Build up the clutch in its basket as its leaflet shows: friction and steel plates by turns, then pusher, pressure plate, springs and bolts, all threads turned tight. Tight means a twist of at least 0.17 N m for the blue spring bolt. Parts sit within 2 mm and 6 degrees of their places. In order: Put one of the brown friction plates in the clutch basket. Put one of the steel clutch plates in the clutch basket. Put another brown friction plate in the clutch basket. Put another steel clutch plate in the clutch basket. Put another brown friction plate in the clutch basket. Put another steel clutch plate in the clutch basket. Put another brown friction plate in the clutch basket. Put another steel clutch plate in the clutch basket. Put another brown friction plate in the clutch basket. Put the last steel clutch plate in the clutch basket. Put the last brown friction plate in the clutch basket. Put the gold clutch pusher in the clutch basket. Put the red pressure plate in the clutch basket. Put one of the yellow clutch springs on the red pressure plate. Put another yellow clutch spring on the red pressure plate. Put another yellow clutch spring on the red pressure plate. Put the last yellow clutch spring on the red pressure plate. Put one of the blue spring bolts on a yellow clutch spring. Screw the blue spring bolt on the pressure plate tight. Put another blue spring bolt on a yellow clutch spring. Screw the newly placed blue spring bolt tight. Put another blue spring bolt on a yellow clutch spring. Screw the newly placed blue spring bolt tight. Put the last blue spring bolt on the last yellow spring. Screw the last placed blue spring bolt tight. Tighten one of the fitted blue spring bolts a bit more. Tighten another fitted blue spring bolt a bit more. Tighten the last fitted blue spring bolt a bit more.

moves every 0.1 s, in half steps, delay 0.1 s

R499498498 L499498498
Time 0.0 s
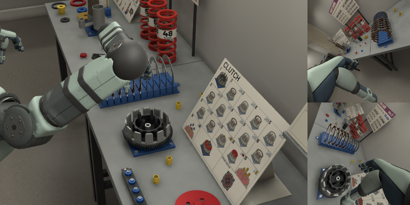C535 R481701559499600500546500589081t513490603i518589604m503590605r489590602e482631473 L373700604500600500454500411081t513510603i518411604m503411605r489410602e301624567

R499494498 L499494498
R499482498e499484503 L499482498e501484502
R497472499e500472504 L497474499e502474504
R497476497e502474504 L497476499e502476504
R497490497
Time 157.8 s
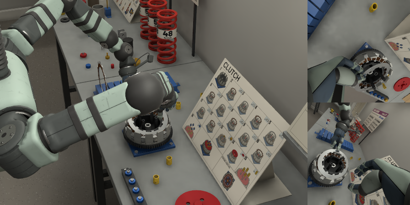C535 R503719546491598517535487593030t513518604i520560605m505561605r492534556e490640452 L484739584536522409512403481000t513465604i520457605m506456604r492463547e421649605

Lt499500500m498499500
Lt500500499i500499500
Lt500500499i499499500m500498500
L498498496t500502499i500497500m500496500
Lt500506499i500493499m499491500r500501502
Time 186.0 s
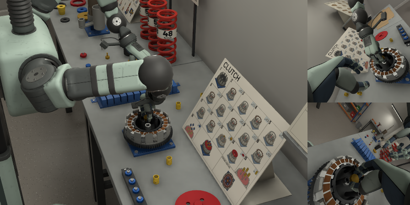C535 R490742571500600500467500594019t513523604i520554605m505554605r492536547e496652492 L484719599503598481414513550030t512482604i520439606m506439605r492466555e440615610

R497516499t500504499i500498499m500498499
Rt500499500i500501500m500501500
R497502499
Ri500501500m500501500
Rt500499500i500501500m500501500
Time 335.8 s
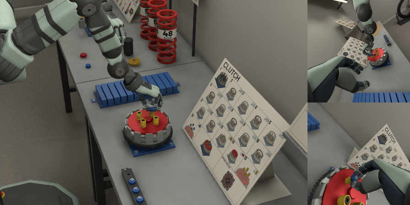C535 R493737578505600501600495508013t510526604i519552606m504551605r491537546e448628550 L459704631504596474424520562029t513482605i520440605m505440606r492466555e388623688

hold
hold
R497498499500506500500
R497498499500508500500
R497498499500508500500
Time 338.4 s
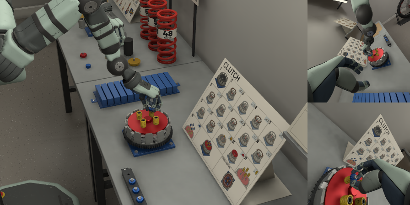C535 R493737577505600499599495488013t512525604i525551606m505550605r491537546e448629557 L459704631504596474424520562029t513482605i520440605m505440606r492466555e388623688

R498498505t501500500i502500500m501501500
Rt501500499i502500499
Ri501501499m500501499
Rt501498500i500504500m500503500r500499502
Rt501494500i498508500m500507500r500499504
Rt501492500i495508500m500509500r500499504
Rt500495500i496505500r500499505
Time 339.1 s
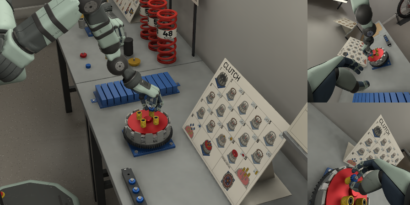C535 R493737578505600500599495488023t513520604i526557605m506556605r491536549e448629558 L459704631504596474424520562029t513482605i520440605m505440606r492466555e388623688

Rt500500501i496502500m500503500r500499504
Ri497500500m500499500r500499504
hold
hold
Ri499500500
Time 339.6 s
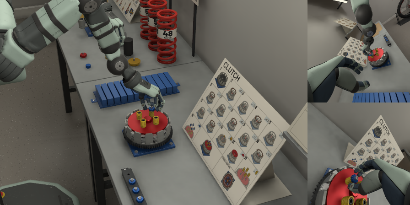C535 R493737578505600500599495488028t513519605i521560605m506559605r491534555e448629558 L459704631504596474424520562029t513482605i520440605m505440606r492466555e388623688

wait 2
R497480499500492500500
R496464491501482502500t499499499i500501500m500501500r500500501
R486470462501476502500
R475482432499472503500 L497498497
R468490411499468503500
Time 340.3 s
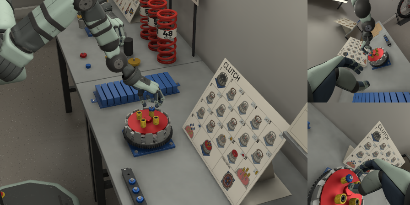C535 R492732575505600500600495500029t513518604i520561605m506560605r491534556e445624549 L459704631504596474424520562029t513482605i520440605m505440606r492466555e388623688

R463496400501468502500
R462502397501468502500
R463504398499468503500
R465506400499466503500
R469512402499466503500e438524398
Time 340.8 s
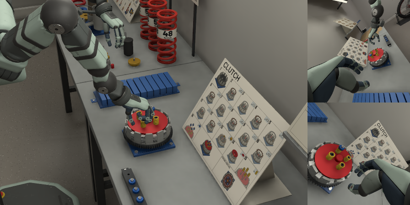C535 R483731548503600501596497529030t512518604i520561605m506560605r491534556e436623510 L459704630504596474424520562029t513482605i520440605m505440606r492466555e388623688

R471518402499466503500e461508451
R473520398498464501500e487498490
R478522398498462501500e511506506
R486528406498458501500e531524506
R503542437498462501500e539546494
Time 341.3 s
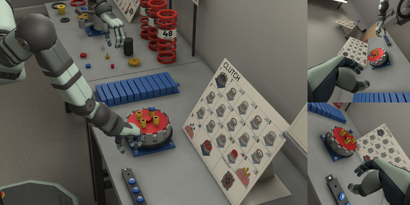C535 R476736520501600501580498560030t512518604i520561605m506560605r491534556e428626496 L459704631504596474424520562029t513482605i520440605m505440606r492466555e388623688

R519556474499472503500
R518552497498484501500
R509538505
R502518506
R497504503
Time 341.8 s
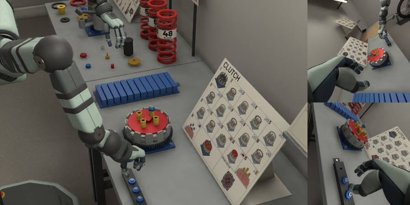C535 R480749512500600500564500576030t512518604i520561605m506560605r491534556e436639494 L459704630504596474424520562029t513482605i520440605m505440606r492466555e388623688

hold
hold
hold
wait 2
R497496503
hold
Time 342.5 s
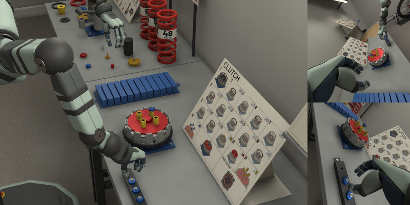C535 R480750512500600500565500576030t512518604i520561605m506560605r491534556e436640494 L459704630504596474424520562029t513482605i520440605m505440606r492466555e388623688

hold
hold
R496510502
R494522501
R496530500
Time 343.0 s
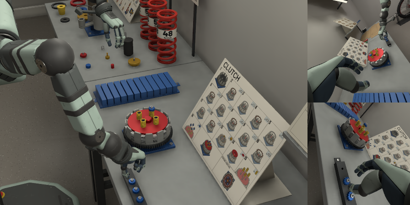C535 R479751512500600500565500576030t512518604i520561605m506560605r491534556e437641494 L459704631504596474424520562029t513482605i520440605m505440606r492466555e388623688

R496530500
R496526502
R498520501t500501500i500499500m500499500
R498512501t500504500i500496500m500496500
R496504502
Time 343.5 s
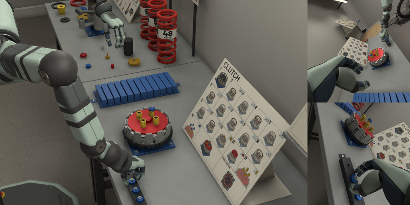C535 R479759512500600500565500576028t512519604i520560605m506559605r491534556e438648492 L459704630504596474424520562029t513482605i520440605m505440606r492466555e388623688

R496500502t500504500i500496500m500495500
Rt500503500i500496500m500495500
Rt500503500i500496500
Rt500503500i500496500
Rt500501500i500499500m500499500
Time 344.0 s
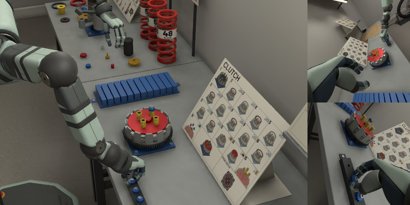C535 R479759513500600500565499576019t513523604i520555605m506554605r491534556e438648491 L459704631504596474424520562029t513482605i520440605m505440606r492466555e388623688

Rt500505499i500499500m499497499r500500499
Rt501510497i499497499m499495498r500500497
Rt501511497i499496499m499494498
Rt501511497i499494498m500492497
Rt500510497r500500498
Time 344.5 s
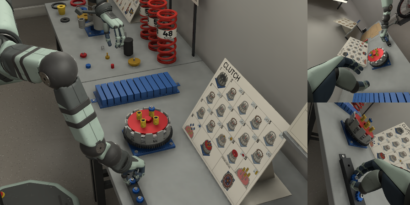C535 R479759513500600500565500576016t513525604i520554605m505553605r491534553e438648491 L459704631504596474424520562029t513482605i520440605m505440606r492466555e388623688

Rr500500498
R497492499r500500498
R497482499r500500498
R499476503
R499476503m500494498r500501498
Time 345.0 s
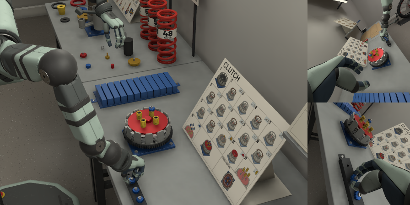C535 R479757512500600500565500576015t513525604i520553605m505552605r491534550e438646492 L459704630504596474424520562029t513482605i520440605m505440606r492466555e388623688

R498468501
R496460502500498500500
R499456507500490500500r500501498
R500456515500476500500
R502460530500448500500t500509498i499496499m500495498
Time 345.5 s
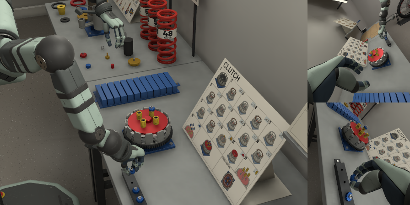C535 R479747513500600500560500580015t513525604i520553605m505552605r491536548e437639495 L459704630504596474424520562029t513482605i520440605m505440606r492466555e388623688

R506464543500420500500t499507498i500497499m500496498
R509464557500408500500
R511466565501404502500t500508498
R507470560501402502500t501509498m500495498
R503476553500402500500t501511497i499496499m500494498
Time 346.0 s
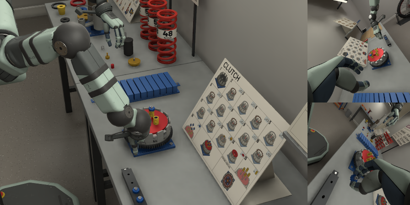C535 R481738527500600500484500599016t512525604i520553605m505552605r491536547e445636507 L459704630504596474424520562029t513482605i520440605m505440606r492466555e388623688

R505478552500402500500
R506478554500402500500
R506478554500402500500t501511497
R504480555500404500500m499493497
R503482553500404500500t501509498m499494498
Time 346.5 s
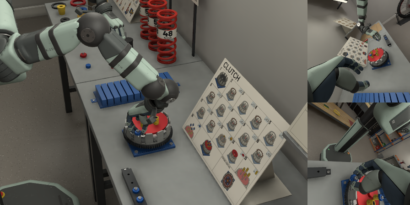C535 R484732542500600500410500544015t512525604i520553605m506552605r491536547e455640530 L459704630504596474424520562029t513482605i520440605m505440606r492466555e388623688

R504484550500404500500t501510497
R507484560500404500500t502511497m500494497
R509486570500404500500t501509498m500495498
R506494559499414498500t501507498i499497499e470516617
R503502542499428498500m500496498
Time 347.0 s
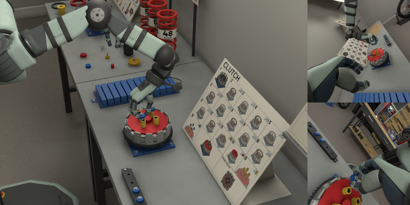C535 R486729559500600500411500454015t513525604i520553605m505552605r491536547e455644562 L459704631504596474424520562029t513482605i520440605m505440606r492466555e387623688

R500510526500456500500i499497500
R500518515500482500500
R502514504
R499506498
R497500499502500499500
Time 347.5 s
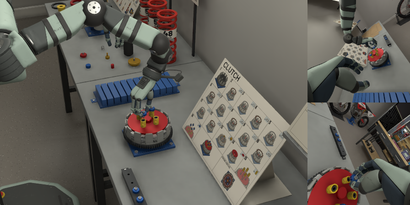C535 R487732564500600500427500431016t513525604i520554605m505552605r491536547e449649578 L459704631504596474424520562029t513482605i520440605m505440606r492466555e387623688

hold
hold
hold
hold
R498500494
hold
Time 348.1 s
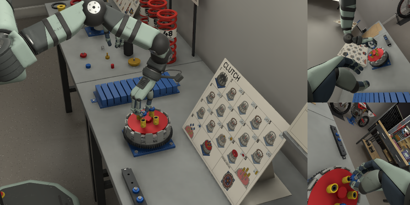C535 R487732564500600501428500431016t513525604i520554605m505552605r491536547e449648578 L458704631504596474424520562029t513482605i520440605m505440606r492466555e387623688

hold
R497498497
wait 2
R497508497
R496516495
R497518497
